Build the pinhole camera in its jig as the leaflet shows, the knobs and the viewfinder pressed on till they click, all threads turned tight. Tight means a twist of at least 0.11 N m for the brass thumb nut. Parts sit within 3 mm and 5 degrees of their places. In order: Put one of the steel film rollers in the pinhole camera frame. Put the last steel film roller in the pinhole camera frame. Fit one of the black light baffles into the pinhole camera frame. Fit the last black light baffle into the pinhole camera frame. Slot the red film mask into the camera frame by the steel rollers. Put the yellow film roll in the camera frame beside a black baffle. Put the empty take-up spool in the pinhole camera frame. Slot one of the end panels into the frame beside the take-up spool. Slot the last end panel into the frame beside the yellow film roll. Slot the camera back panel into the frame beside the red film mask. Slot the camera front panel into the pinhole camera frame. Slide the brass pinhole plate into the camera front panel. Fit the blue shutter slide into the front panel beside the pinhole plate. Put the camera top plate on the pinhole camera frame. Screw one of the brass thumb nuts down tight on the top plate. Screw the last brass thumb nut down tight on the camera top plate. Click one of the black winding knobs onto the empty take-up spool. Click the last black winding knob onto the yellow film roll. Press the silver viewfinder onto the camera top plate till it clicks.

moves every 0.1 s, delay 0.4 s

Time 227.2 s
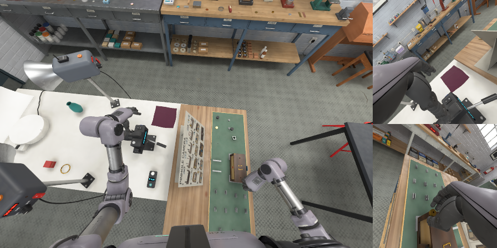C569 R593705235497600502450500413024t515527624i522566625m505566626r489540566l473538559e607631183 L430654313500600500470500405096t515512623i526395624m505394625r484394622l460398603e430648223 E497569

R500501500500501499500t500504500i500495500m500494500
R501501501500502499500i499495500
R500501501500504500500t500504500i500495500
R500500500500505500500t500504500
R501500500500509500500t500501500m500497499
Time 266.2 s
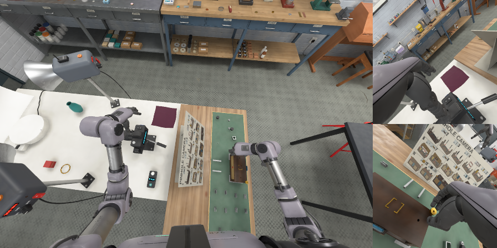C569 R581705278501600502400501491024t515527624i522566625m505567625r489540566l473538559e600641207 L430654313500600500470500405096t515512623i526395624m505394625r484394622l460398603e431648223 E497569

hold
hold
Rt500503500i500497500m500497500
R501500498500502500500t500505500i500495500m500495500
R501500498500503500500t500505500m500495500
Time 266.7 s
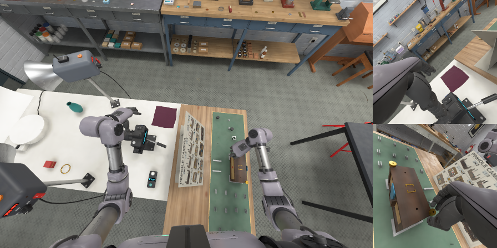C569 R581705278500600501417500445024t515527624i522566625m505567625r489540566l473538559e591645217 L430654313500600500470500405096t515512623i526395624m505394625r484394622l460398603e430648223 E497569

R501500498500504500500t500501500i500499500m500499500
R500500500500507500500t500505499i500497499m500497499l500500499
R500500500500512500500t500509497i500495499m500495498r500500497l500500497
R500500500500522500500t501512497i500494499m500494498
R500500499500537500500t501510497r500500497
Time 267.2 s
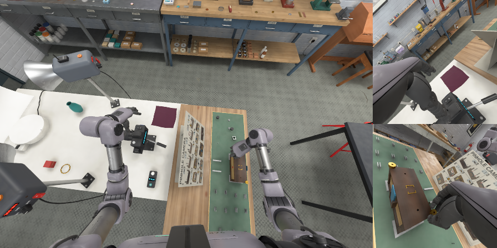C569 R581705278500600501415500448015t515532625i522562625m505562625r489540566l473538559e592645216 L430654314500600500470500405096t515512623i526395624m505394625r484394622l460398603e430648223 E497569

R500500499500547500500t501510497i500496499m500495498r500500497l500500498
R500500500501551501500l500500498
R500500500501553501500m500494498r500500497l500500498
R500500500501553500500r500501497l500500498
R500500500501553500500
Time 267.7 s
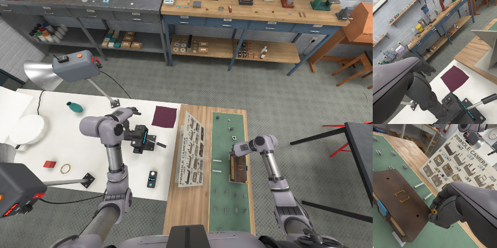C569 R581705278501600499400501497010t515535624i522559625m505561625r489540562l473538556e602639204 L430654313500600500470500405096t515512623i526395624m505394625r484394622l460398603e430648223 E497569

R500500500501553500500t501508498r500501498l500501498
R500500500501552499500
R500501500501553499500t501507498r500501498l500501498
R500501500501552499500
R500501499500553498500t500506498m500495498r500501499l500501499
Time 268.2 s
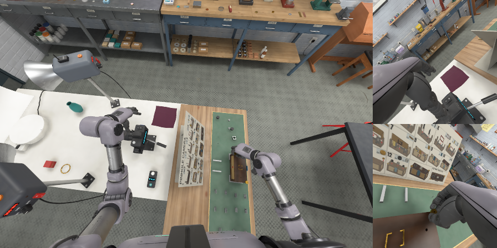C569 R581705278499600499442501581010t515536624i522560625m505561625r488541558l473538553e600636182 L430654313500600500470500405096t515512623i526395624m505394625r484394622l460398603e430648223 E497569

R500501499499554498500t500505498i500497499r500501499l500501499
R500501499499553498500
R500501499499553498500
R500501499499552499500t500507498i500496498
R500501499499553499500t500508498i500495498m500494497
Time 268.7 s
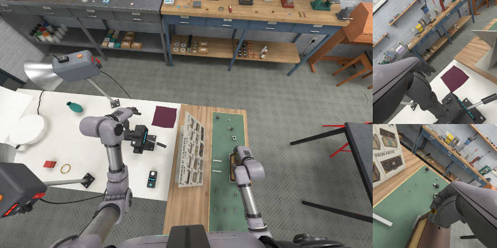C569 R581705278499600500533501594010t515535624i522560625m505561625r488542556l472540551e567644175 L429654314500600500470500405096t515512623i526395624m505394625r484394622l460398603e430648223 E497569

R501501499499552499500
R500500499499553499500
R500500499499552499500m500496499
R501500499499553499500t501509497
R501500499498552500500
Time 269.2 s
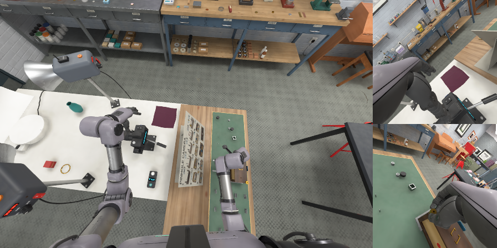C569 R581705278499600500597501525010t515535624i522560625m505559624r488543556l472540551e547649191 L429654314500600500470500405096t515512623i526395624m505394625r484394622l460398603e430648223 E497569

R501499499498543500500
R501499499499523500500
R500500498499507500500
hold
R500500499
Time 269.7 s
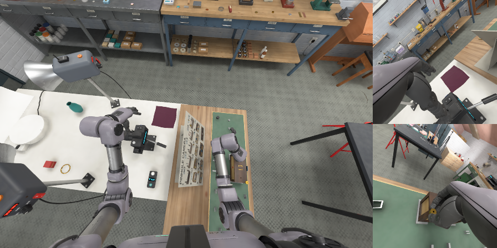C569 R581705279500600500579501439010t515534624i522559625m505559625r488543556l472540551e549651214 L430654314500600500470500405096t515512623i526395624m505394625r484394622l460398603e430648223 E497569

R500500499500498500500t501505498i500498499m500499499
R500499499500497500500t500501500i500499500m500499500
R499499498500494500500t500499500i500501500m500501500
R499500499500490500500i500501500
R499500499500480500500t500500499i500501500m500502500
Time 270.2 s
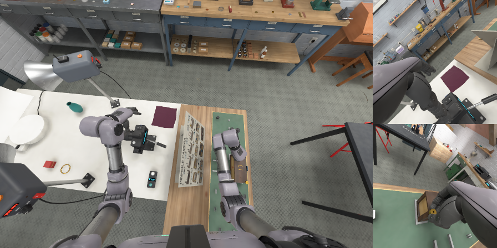C569 R581705278500600500575500434010t515534624i522559624m505559625r488543556l472540551e550651215 L430654314500600500470500405096t515512623i526395624m505394625r484394622l460398603e430648223 E497569

R500500499500464500500t500499500i500501500m500502500
R500500499500451500500t500497500i500504500m500504500
R499500499500446500500t500496500
R499500500501445500500t500498500
R500499500501445500500t500499500m500503500r500498504l500499504
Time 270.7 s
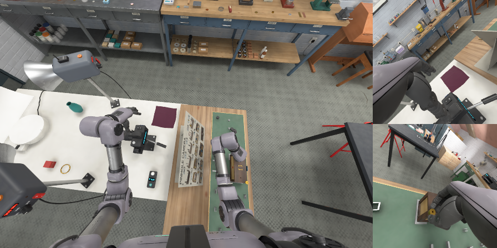C569 R581705278500600499592500460015t515531624i522561625m505560625r488543556l472540551e547651208 L430654314500600500470500405096t515512623i526395624m505394625r484394622l460398603e430648223 E497569

R501499499501446500500t500499500i500501500r500497506l501498505
R500499500502446500500r500498508l501498507
R500498500502446500500m500501501
R501498500502447500500i500501501r500500504l500500503
R501498500501447501500r500500503l500500502
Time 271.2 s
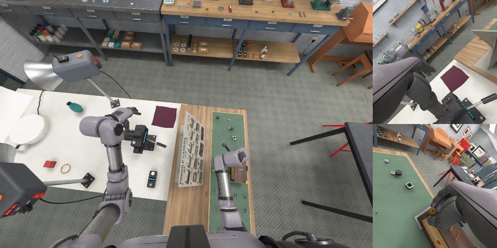C569 R581705278500600498584501554022t515528624i522565625m505565625r488541559l473539554e550648184 L430654314500600500470500405096t515512623i526395624m505394625r484394622l460398603e430648223 E497569

R501498500501446501500
R500498501501445501500
R500498501501446501500
R500498501501446501500
R501498500501447501500
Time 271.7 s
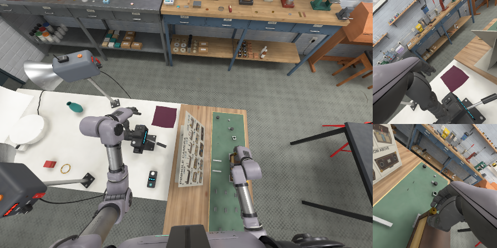C569 R581706277501600499501501600024t515527624i522567626m505566626r489540566l473538559e577642174 L430654313500600500470500405096t515512623i526395624m505394625r484394622l460398603e430648223 E497569

R501498501501446501500
R501498502500446502500
R500498502500446502500
R500498502500447501500
R499499501500445501500
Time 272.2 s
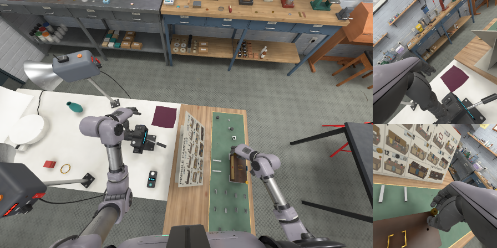C569 R581706277502600500418501557024t515527624i522566626m505566626r489540566l473538559e605635188 L430654313500600500470500405096t515512623i526395624m505394625r484394622l460398603e430648223 E497569

R499499502500445500500
R499499502500455500500
R499499502499476500500
R500500500
hold
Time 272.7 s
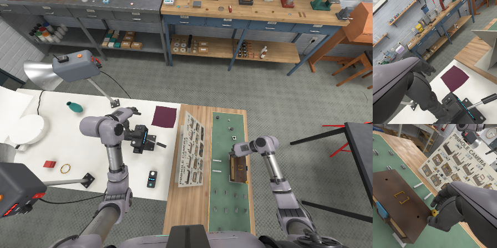C569 R581705277500600501407500463024t515527624i522566626m505566626r489540566l473538559e597643211 L430654314500600500470500405096t515512623i526395624m505394625r484394622l460398603e431648223 E497569

hold
R499501501t500502501i500495500m500496500
R500502502500501500500t500504501i499494500m500494500
R500502502500503500500i499494500
R500501501500504500500t500505500
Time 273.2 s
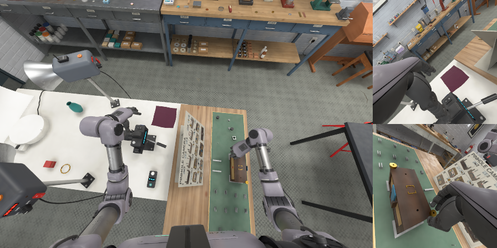C569 R581705278500600500417500445024t515527624i522566626m505566626r489540566l473538559e591645216 L430654313500600500470500405096t515512623i526395624m505394625r484394622l460398603e430648223 E497569

R500500500500507500500t500505499i500496499m500497499r500500499
R500500500500512500500t500503500i500499500m500499500r500501500
R501500499501522500500t500503499i500499499r500500501
R500500499501537500500r500500501
R500500499500547500500
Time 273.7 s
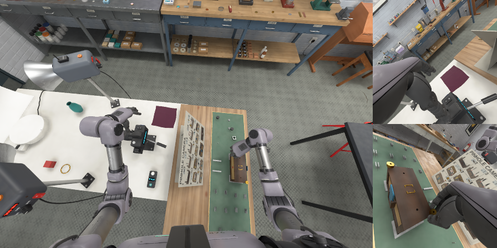C569 R581706278500600500413500451013t515532625i522560626m505560625r489540566l473538559e592644216 L430654313500600500470500405096t515512623i526395624m505394625r484394622l460398603e430648223 E497569

R500500499500551501500t501503499
R500500500501553501500m500499499
R500500500501554500500t501503500
R499500500501552500500i500498500
R499500500502553500500
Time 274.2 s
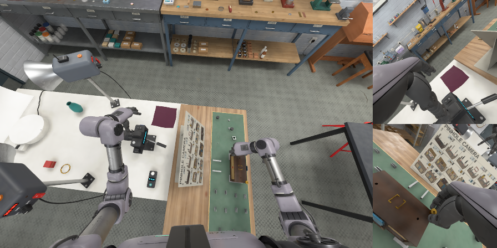C569 R581706278501600499401501516012t515533624i522560625m505560626r489540567l473538559e604638200 L430654314500600500470500405096t515512623i526395624m505394625r484394622l460398603e430648223 E497569

R499500500502552499500i500497499
R498500500501553499500
R499500500501553499500t501503499i500497499
R500500500501554499500
R499500500500553499500
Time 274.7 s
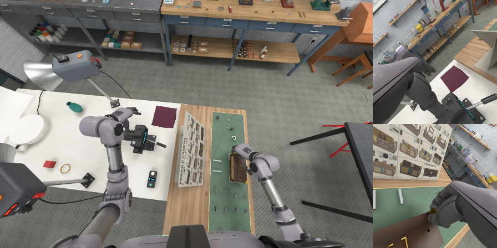C569 R581706278500600499458500591012t515533625i522561626m505560625r489540567l473538559e594638179 L430654313500600500470500405096t515512623i526395624m505394625r484394622l460398603e430648223 E497569

R499500501500552498500t500503499i500497499m500498499
R500500501500552498500
R500500501500553499500i500497499
R500500500499553499500
R500500500499553499500m500498500
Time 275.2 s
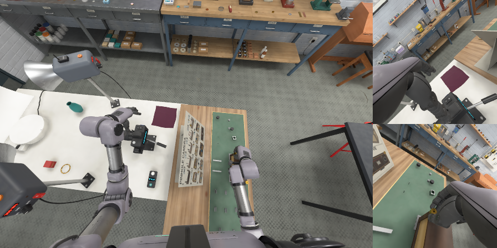C569 R581706278499600500551501586011t515534624i522560625m505560625r489540567l473538559e561646177 L430654314500600500470500405096t515512623i526395624m505394625r484394622l460398603e430648223 E497569

R500499500499553499500i500497500
R500499500498554499500
R500500500498553499500
R500500500499553500500t501504499
R500499499499544500500i500497499
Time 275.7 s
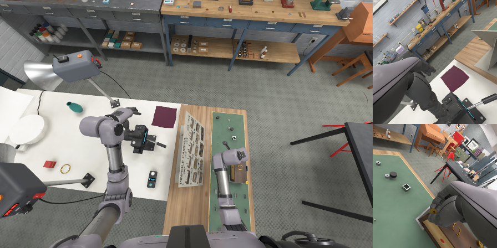C569 R581706279499600501600501506011t515534624i522560625m505560625r489540567l473538559e546650196 L430654313500600500470500405096t515512623i526395624m505394625r484394622l460398603e430648223 E497569

R500499499498522500500
hold
hold
hold
Rt501502499i500500499m500502499
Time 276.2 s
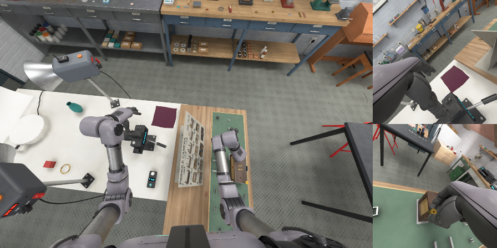C569 R581706279500600501575500434011t515533624i522560626m505559626r489540567l473538559e549651215 L430654314500600500470500405096t515512623i526395624m505394625r484394622l460398603e430648223 E497569

R499498499499498500500t501497499i500505499m500506499
R499498499499495500500t501496499i501506499m500508499
R500499500500491500500t500495499i501506499m500506500
R500500500500480500500t499496500i500504500m500502501
R500500500500464500500t499497501
R499501499500452500500i500500501
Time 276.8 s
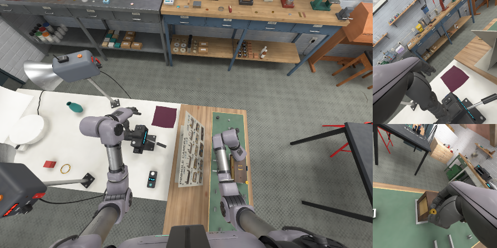C569 R581705278500600499577499436015t516532624i522562625m505563625r489540567l473538559e549651215 L430654314500600500470500405096t515512623i526395624m505394625r484394622l460398603e430648223 E497569

R499500499501448500500
R500500499501446500500
R500500499501446500500
R500500499501447500500
R500499499501447500500
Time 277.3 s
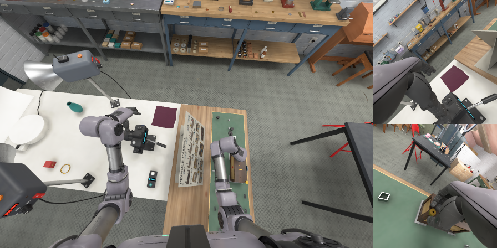C569 R581705278500600498599500488025t515527624i522567625m505566625r489540567l473538559e545650199 L430654313500600500470500405096t515512623i526395624m505394625r484394622l460398603e430648223 E497569

R501499499501446500500
R501499499501446501500
R501499500501447501500
R501499500501447501500
R501499500501448502500
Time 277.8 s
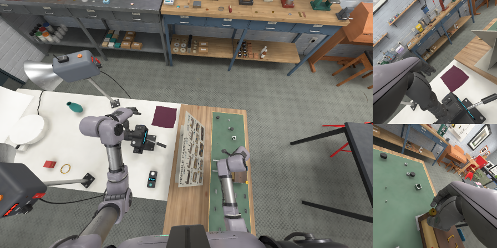C569 R580705278501600498564501577025t515527624i522566625m505566625r489540567l473538559e557646178 L430654313500600500470500405096t515512623i526395624m505394625r484394622l460398603e430648223 E497569

R501499500500447502500
R501499500500446501500
R500499501500447501500
R501499501500447502500
R501499501499447502500
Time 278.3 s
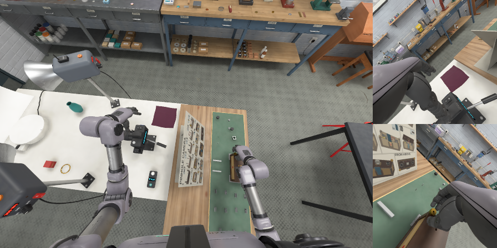C569 R581705278502600500472500596025t515527624i522566625m505566625r489540567l473538559e591639177 L430654313500600500470500405096t515512623i526395624m505394625r484394622l460398603e430648223 E497569

R501499501499446501500
R500499501499446501500
R500499501499447501500
R500499501499447501500
R499499501498456500500
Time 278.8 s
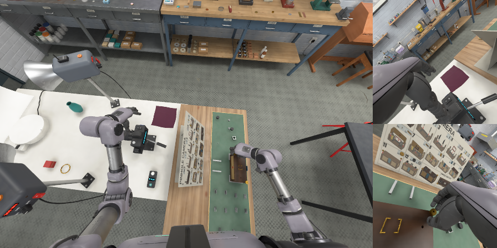C569 R581705278501600501405501530025t515527624i522566625m505566625r489540567l473538559e605637198 L430654313500600500470500405096t515512623i526395624m505394625r484394622l460398603e431648223 E497569

R499499500498478500500
hold
R501500500499499499500
hold
hold
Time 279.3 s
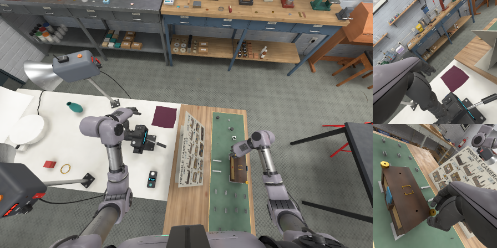C569 R581705278499600501415500447025t515527624i522566625m505566625r489540567l473538559e592645216 L429654314500600500470500405096t515512623i526395624m505394625r484394622l460398603e431648223 E497569

Rt500504500i500497500m500497500
R500501500500501500500t500506500i500495500m500495500
R500501501500503500500m500495500
R500501500500505500500t500501500i500499500m500499500
R500500500500507500500t500505499i500498500m500498499r500500498l500500499
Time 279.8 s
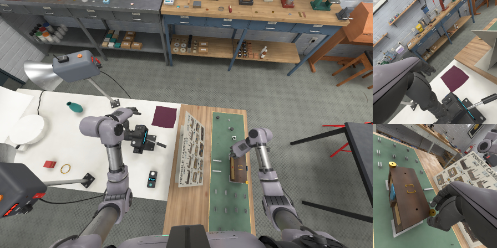C569 R581705278499600500417500445025t515527624i522566625m505566625r489540567l473538559e591645217 L430654313500600500470500405096t515512623i526395624m505394625r484394622l460398603e430648223 E497569

R500500500500511500500t501509497i500496499m500496498r500500497l500500497
R500500500500522500500t501511497i500495499m500495498r500500497
R500500499500537500500t501510497r500500497
R500500498501548500500t501510497i500494498m500497499r500500497l500500498
R499500499501552500500m500497499r500500497l500500498
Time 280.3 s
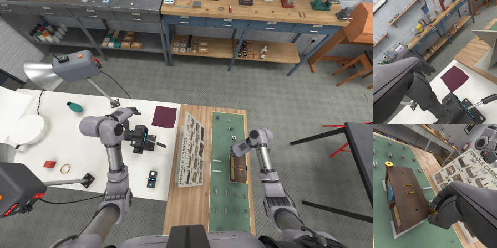C569 R581705278500600500412500452015t515532624i522562625m505561625r489540566l473538559e593644215 L430654313500600500470500405096t515512623i526395624m505394625r484394622l460398603e430648223 E497569

R499500499501553501500m500496499r500500497l500500498
R499500500501553501500t503509498r500500497l500500498
R499500500501553500500
R499500500502552500500r500501497l500501498
R499500500502552500500
